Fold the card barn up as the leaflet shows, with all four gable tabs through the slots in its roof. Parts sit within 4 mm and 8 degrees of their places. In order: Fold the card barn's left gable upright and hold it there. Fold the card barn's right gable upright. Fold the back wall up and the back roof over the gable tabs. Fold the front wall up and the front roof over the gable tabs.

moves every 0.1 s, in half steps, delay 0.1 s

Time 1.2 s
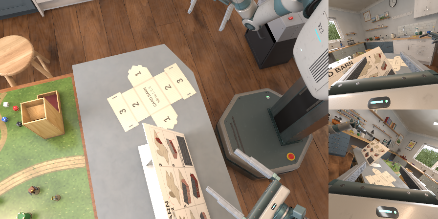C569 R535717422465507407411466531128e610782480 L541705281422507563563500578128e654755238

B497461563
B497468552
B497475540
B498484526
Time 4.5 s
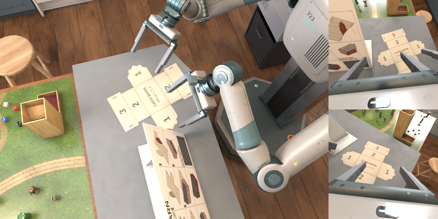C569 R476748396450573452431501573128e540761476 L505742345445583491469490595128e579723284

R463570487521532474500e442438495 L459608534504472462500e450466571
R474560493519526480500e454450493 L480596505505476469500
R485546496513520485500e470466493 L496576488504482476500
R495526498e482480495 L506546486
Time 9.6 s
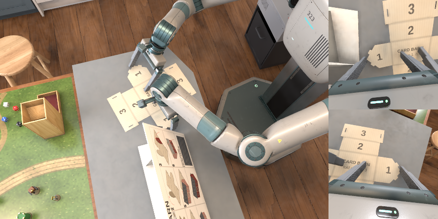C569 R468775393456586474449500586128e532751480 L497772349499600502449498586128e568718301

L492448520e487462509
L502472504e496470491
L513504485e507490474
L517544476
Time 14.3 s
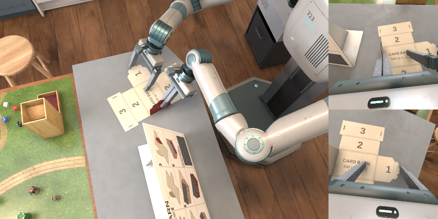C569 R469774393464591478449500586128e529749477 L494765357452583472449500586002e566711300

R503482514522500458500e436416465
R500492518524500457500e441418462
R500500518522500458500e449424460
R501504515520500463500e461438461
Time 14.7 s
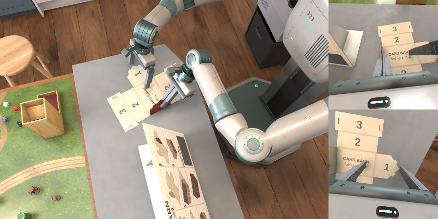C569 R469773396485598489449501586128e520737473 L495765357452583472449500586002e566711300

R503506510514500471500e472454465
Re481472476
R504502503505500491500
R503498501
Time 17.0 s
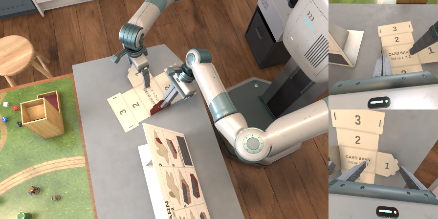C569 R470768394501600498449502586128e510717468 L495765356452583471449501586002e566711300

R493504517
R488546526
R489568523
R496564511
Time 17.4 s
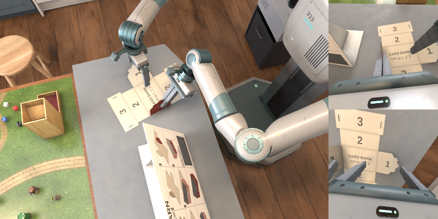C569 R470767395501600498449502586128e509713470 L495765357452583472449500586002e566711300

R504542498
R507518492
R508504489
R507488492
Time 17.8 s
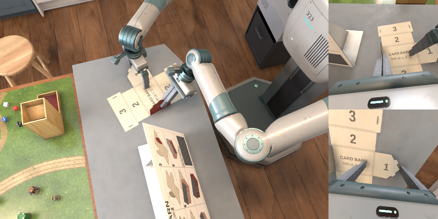C569 R469776396502600498449502586128e511717471 L495765357452583472449500586002e566711300

R505474493498500501500
R508458489497500499500
R511446486494500496500
R514436480490500494500
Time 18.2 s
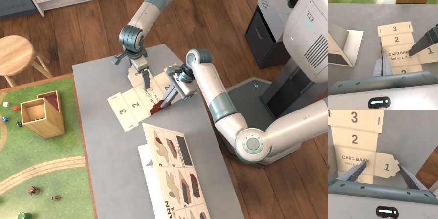C569 R470773395501600498449503586128e510716471 L495765357452583471449500586002e566711300

R518430473487500491500
R520430468482500491500
R523432466480500487500
R522444467479500488500
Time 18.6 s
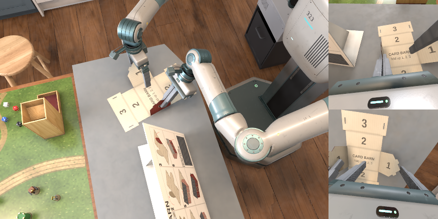C569 R472763392505600492450509586128e509713470 L495765357452583471449501586002e566711300

R519456471479500488474
R519466471479500488500
R522474467478500486460
R525486461477500485466
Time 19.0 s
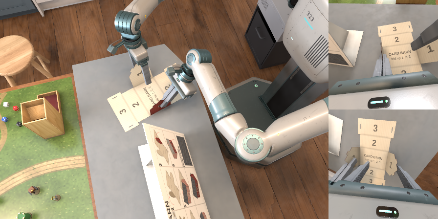C569 R475756387511598481450522584102e509712471 L495765357452583472449500586002e566711300

R529500455475500486460
R535516445475500486466
R543530434476500487500
R543544430479500488500
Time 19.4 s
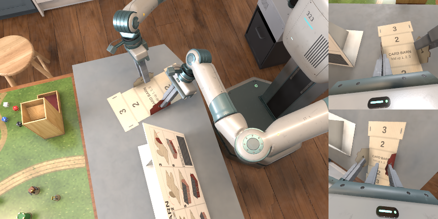C569 R478755381518593469453536580034e510715471 L495765357452583472449500586002e566711300

R543558434481500489500
R532562448485500492500
R524560463488500495500
R515548477
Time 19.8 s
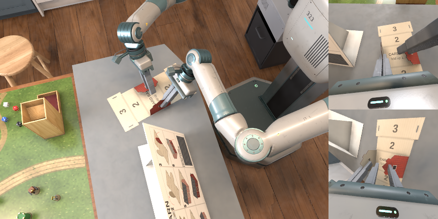C569 R484763371524588460455547576034e512723469 L495765357452583472449500586002e566711300

R511538486
R507522492
hold
hold
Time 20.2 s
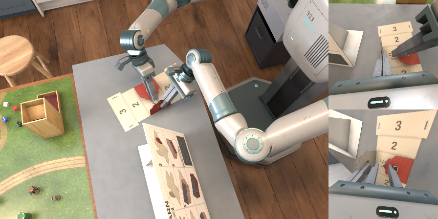C569 R486770368525587457456550575034e514727468 L495765357452583472449500586002e566711300

R504502498
hold
hold
R504502498
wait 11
R504500498
R501488502506500504500
R498472505514500506500
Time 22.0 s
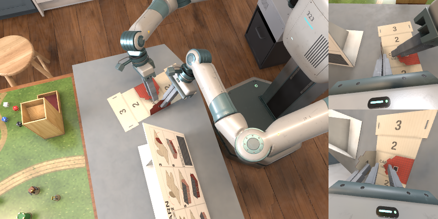C569 R486770368525587457456550575034e514727468 L495765357452583471449500586002e566711300

R493452517524500513500
R484434530531500518500
R474432551538500523500
R464440567541500524500
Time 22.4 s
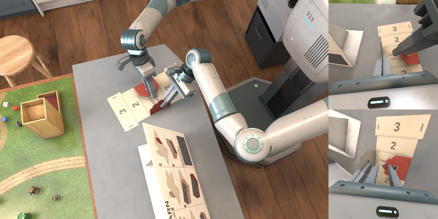C569 R485765370520592466453540579034e511722466 L495765357452583472449500586002e566711300

R458468577544500525500
R455498580541500524500
R461526570537500522500
R468538558530500516484
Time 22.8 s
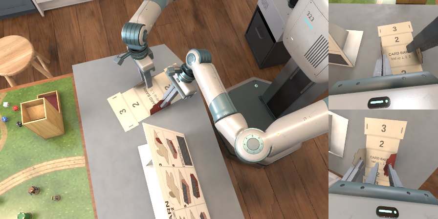C569 R479759380508599487450516585034e508712465 L495765357452583472449500586002e566711300

R480536537521500512500
R489522519
hold
hold
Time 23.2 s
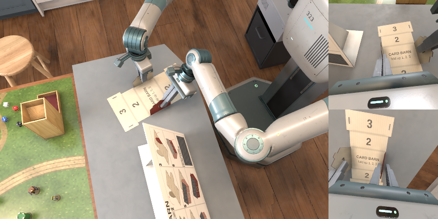C569 R474765388501600500449501586018e508712464 L495765357452583472449500586002e566711300

R503500501
R504498500500500500482
hold
hold
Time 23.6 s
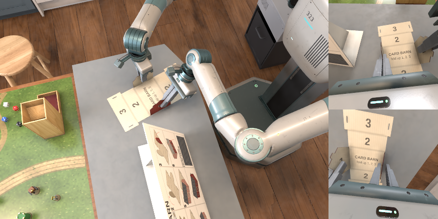C569 R474765388500600501449500586004e508712464 L495765357452583472449500586002e566711300

R502498499
R502498499500500500533
hold
hold
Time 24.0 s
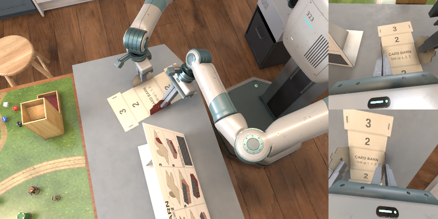C569 R474765388500600500449500586028e508712465 L495765357452583472449500586002e566711300

hold
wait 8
R485494487
R462492472
R431490447498498505500 L502498499501500502500
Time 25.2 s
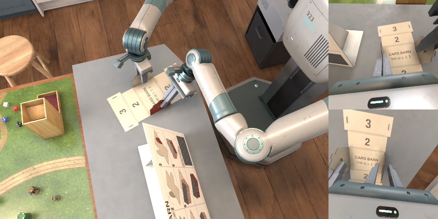C569 R473765388500600500449500586034e508712464 L495765357452583472449500586002e566711300

R407488423495498509500
R397490404491496513500
R394492389490496516500 L504498498
R402500379489496519500 L504498498500500500500
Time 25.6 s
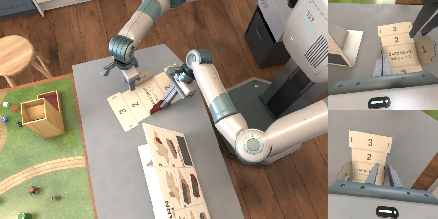C569 R459764376497600498448501586034e506709452 L494765357451583472449499586002e566711300

R412510372490496521500
R430526372490496521500
R445540380490494521500
R466548408491496518500
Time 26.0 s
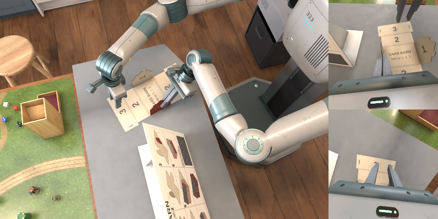C569 R446766357489599493446500584034e507705431 L495765357452583472449499586002e566711300

R481550438491496513500
R494546470
R502538490
R509524500
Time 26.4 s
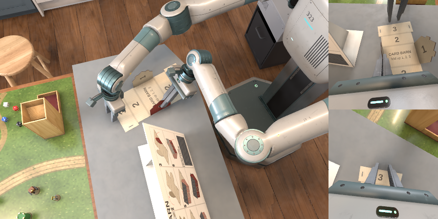C569 R442774348484598489445500583034e510708420 L495765357452583472449499586002e566711300

R512512505499500503500
R514504506
R514500506
R513496505
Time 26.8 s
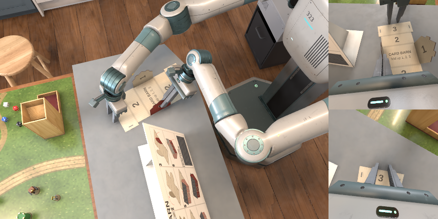C569 R443776348482598488444500583034e509710422 L495765357452583472449499586002e566711300

R511492504499500498500
R508490503492498493500
R507486501481496485500
R506486499472492478500
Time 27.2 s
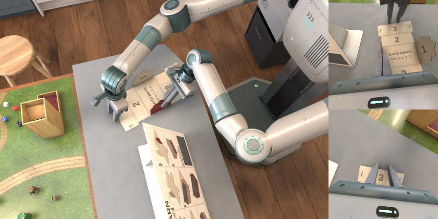C569 R444775349483598486444502583034e509710424 L495765357452583472450500586002e566711300

R509486500464490473500
R509486500458488469500
R511484499458490469500
R509470505469504477500
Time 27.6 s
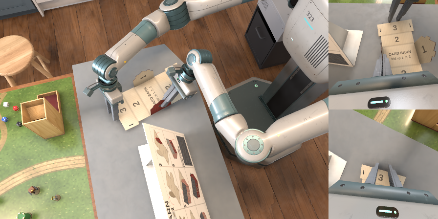C569 R444774349497595468443525578034e509712429 L495765357452583472450500587002e566711300

R512454510482516486500
R520430517493518495500
R531412523
R548402530498506496500e492488562
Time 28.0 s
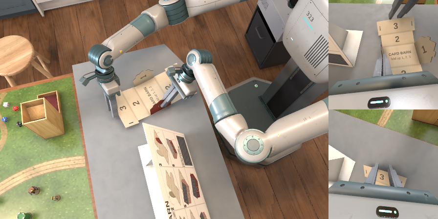C569 R445767350502591458449537578034e508712435 L495765357452583473450499587002e566711300

R565402537500502496500
R580412545502498490500
R593426552505496487500
R603444559505494482500
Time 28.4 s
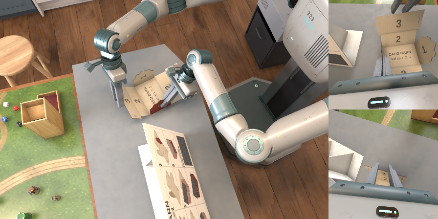C569 R454753356503591458451538579034e507711446 L495765357451583473450499587002e566711300

R605464560506492481500
R596482555508492480500
R583496546510492479500
R562504534509494482500
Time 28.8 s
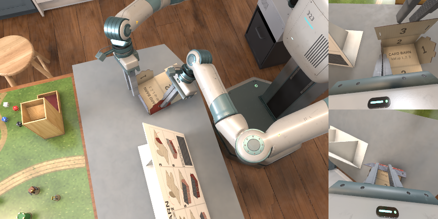C569 R469747364512591461452540578034e507711457 L495765357451583472450499586002e566711300

R543510524508496485500
R529510514
R522510509
R516510505
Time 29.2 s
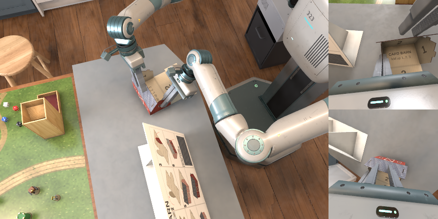C569 R476749368519592465453540579034e507712460 L495765357451583473450499586002e566711300

R513508505
hold
hold
hold
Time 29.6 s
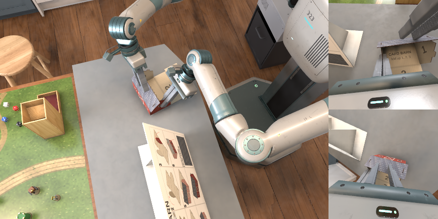C569 R477750369520592465453540579034e508713461 L495765357451583472450499586002e566711300

hold
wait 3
R504504500
R507508501
R510514502
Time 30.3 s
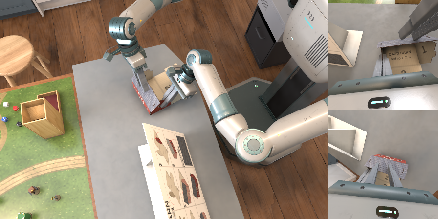C569 R477750369520592465454540579034e508713461 L495765357451583472450499586002e566711300

R510518502
hold
R507514501 L502498499500498500532
hold
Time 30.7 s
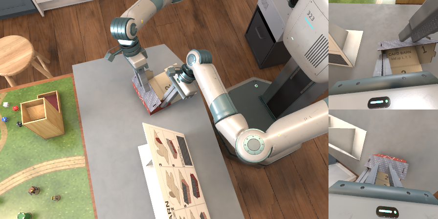C569 R478751370520592465453540579034e508714462 L495765357451583472450499586004e566711300

hold
L502498499500500500500
L504498500
L518496509
L536494523e494484505
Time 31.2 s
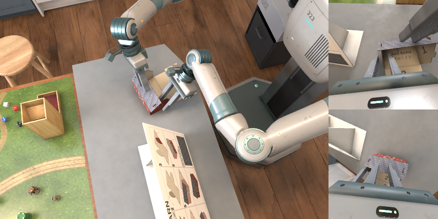C569 R478751370520592465453540579033e508714462 L495765357452583472449499586034e566711300

L561492546505500493500e488474512
L581492569510498484500e483470524
L590492587514498475500e478466537
L592496602520496468500e476476552
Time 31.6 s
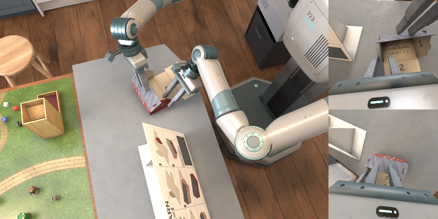C569 R478751370520592465453540579033e508714462 L502764362454585474449499586034e565708301

L583500613522496463500e475484563
L571504621523496460500e475478571
L557510628524496459500e475488581
L542516631525496461500e480506590
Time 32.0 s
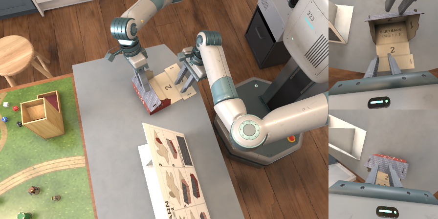C569 R478751370520592465453540579033e508714462 L514765379470594482447499585034e561705310

L529530626523496462500
L519540615523498464500
L511546586519498471500
L506542557516498479500
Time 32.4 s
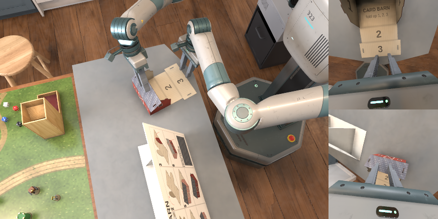C569 R478751370520592465453540579033e508714462 L520769398490599493445500584034e558706324

L504530527
L504516512
hold
hold
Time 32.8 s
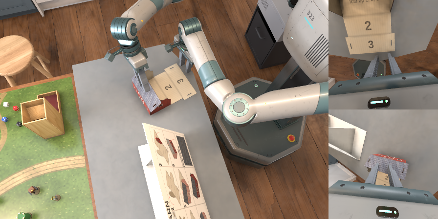C569 R478751370520592465453540579033e508714462 L520774405500600500445500583034e559711330

L502500499500500500500
hold
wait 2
L501508497500502500500
L500516496500504500500
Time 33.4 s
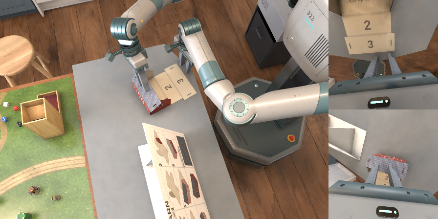C569 R478751370520592465453540579033e508714462 L520775405500600500445500583034e559711330

L496518493
L494510492
L491504491
L489502492
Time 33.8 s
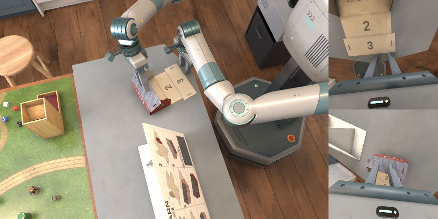C569 R478751370520592465453540579034e508714462 L520777405500600500446500584034e559712329

L492498493
L495494494503500501500
L493492495510500506500
L493488495520498513500
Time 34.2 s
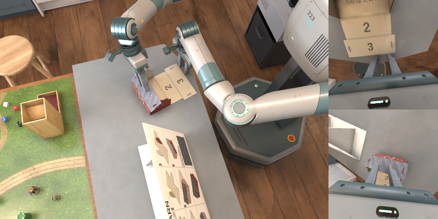C569 R478752369520592465453540579033e508714462 L519776404501600501447500585033e559712329

L493486495528498522500
L492486493536498527500
L492484493541498529500
L491482491541500529500
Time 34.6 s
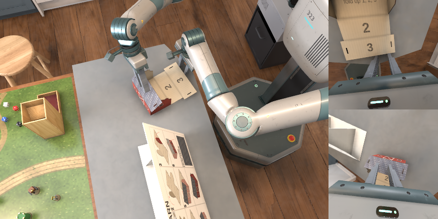C569 R478752369519592465453540579034e508714462 L518775405491598516448482583034e561716320

L491470487528508526500
L488456481511514526500
L477434476494510529500
L463416471485500534500
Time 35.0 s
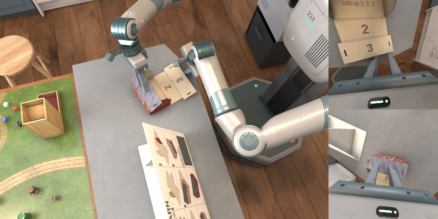C569 R478751369519592465453540579034e508714462 L518771403480593531455463581033e566721307

L444406463484490539500
L430404457485484541500
L420412450487482542500
R507506501 L412424448491482540500
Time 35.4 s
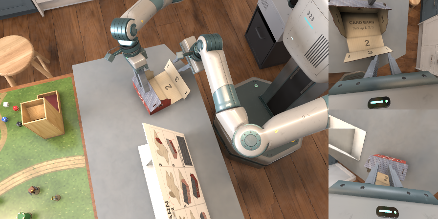C569 R478752369519592465453540579034e508714462 L510758398461590522458461582033e564712305

L409442447494484529500
L408458445499486521500
L415478450503488510500
L427494456e501492493
